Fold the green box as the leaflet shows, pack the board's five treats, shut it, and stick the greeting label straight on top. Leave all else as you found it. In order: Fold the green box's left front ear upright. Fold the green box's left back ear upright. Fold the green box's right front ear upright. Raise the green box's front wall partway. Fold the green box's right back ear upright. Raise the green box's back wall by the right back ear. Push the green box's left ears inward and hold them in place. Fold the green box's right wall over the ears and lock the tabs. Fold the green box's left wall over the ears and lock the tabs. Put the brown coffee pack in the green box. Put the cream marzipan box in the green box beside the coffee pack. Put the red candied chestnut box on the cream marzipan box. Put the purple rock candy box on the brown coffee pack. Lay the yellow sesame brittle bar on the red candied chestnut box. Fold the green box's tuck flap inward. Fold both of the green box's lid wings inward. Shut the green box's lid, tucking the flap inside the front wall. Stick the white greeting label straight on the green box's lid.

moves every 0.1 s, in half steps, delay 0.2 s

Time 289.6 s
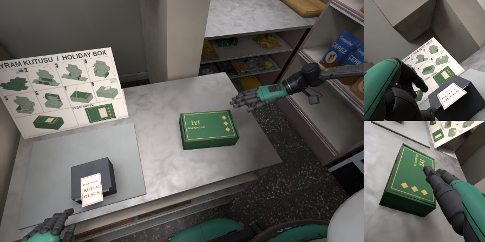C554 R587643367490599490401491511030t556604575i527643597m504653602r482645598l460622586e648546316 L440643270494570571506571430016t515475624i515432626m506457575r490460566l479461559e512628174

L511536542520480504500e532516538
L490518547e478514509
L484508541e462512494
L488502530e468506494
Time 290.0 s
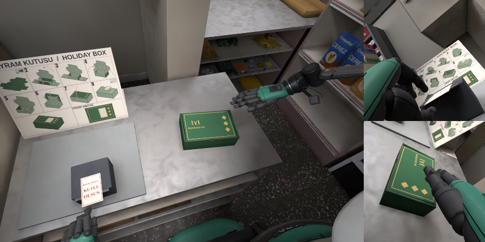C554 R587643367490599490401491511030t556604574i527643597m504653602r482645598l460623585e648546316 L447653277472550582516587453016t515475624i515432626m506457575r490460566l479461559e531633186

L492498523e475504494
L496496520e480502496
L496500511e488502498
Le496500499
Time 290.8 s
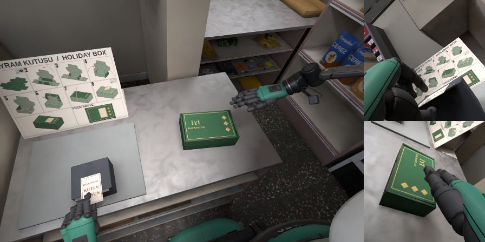C554 R587643367490599490401491511030t556604574i527643597m504653602r482645597l460623585e648546316 L444654284472550582516587453016t515475624i515432626m506457575r490460566l479461559e525634185

Lt500496500i500506500
Lt500496500i500504500
Lt500496500i500504500
Li501505500
Lt500496500
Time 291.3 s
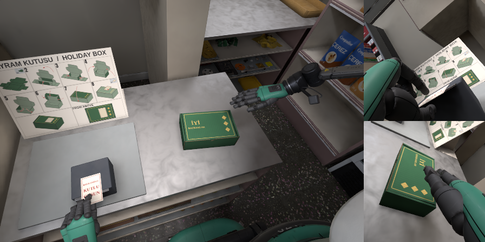C554 R587643367490599490401491511030t556604574i527643597m504653602r482645597l460623585e648546316 L444654284472550582516587453008t515470624i516438625m506457575r490460566l479461559e525634185

Li500505500
Lt500496500i500505500
Lt499496500i500505500
Lt500496500i501505500
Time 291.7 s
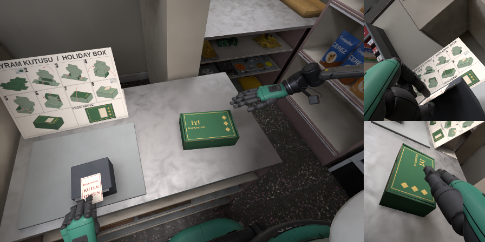C554 R587643367490599490401491511030t556604574i527643597m504653602r482645597l460623585e648546316 L444654284472550582516587453001t515466624i516443626m506457575r490460566l479461559e525634185

Lt500496500
Lt500495500i500501500
Lt500497499i500506498m500500499
Lt501493497i502511496m500500497r500500498l500499498
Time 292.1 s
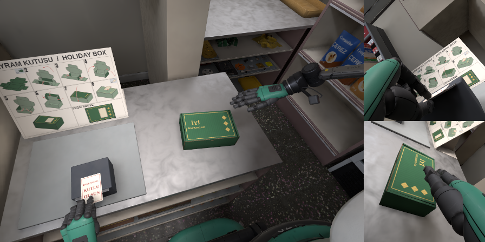C554 R587643367490599490401491511030t556604574i527643597m504653602r482645597l460623585e648546316 L445654284472550582516587453000t515463625i517447626m506457575r490460566l479461559e525634185

Lt501489496i503516494r500500497l501500497
Lm500500497l501500497
Lt501488496m500500497r500500497l501499497
Lt501489496m500500497r500500497l500500498
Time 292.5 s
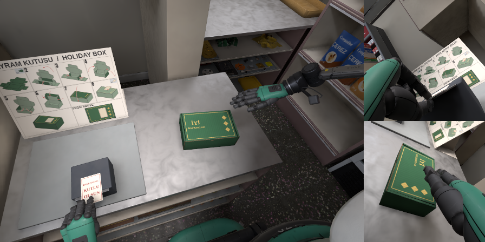C554 R587643367490599490401491511030t556604574i527643597m504653602r482645597l460623585e648546316 L444654284472550582516587453000t515461624i517448626m506457572r490460564l479461557e525634185

Lt501490496m500500497l500500498
Lm500500497r500500497l500500498
L502500501m500500497l500499498
L502494501m500500497r500499497l500499498e495496490
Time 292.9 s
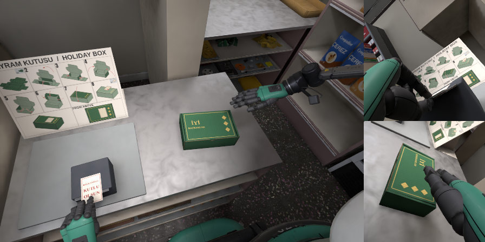C554 R587643367490599490401491511030t556604574i527643597m504653602r482645597l460623585e648546316 L444654284472550582516587453000t515460624i517448626m506456569r490460561l479461555e525634185

L502490501e491492484
L501486498m500499497l500499499e489490482
L501476496r499499499l500499499e485484474
L502452494498500499500e479472457
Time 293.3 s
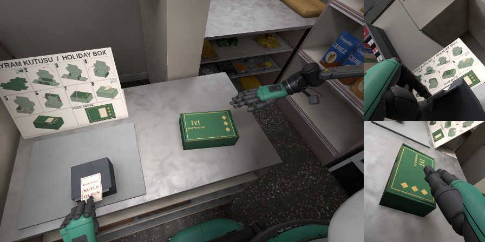C554 R587644367490599490401491511030t556604574i527643597m504653602r482645597l460623585e648546316 L444653284472550582516587453000t515460624i517449626m506456565r491459558l479460552e524634184

L511428497494500498500e476460446
L535420510489500494500i501512495r500499499e470444437
L559434532488502492500e459442440
L580462565492504493500
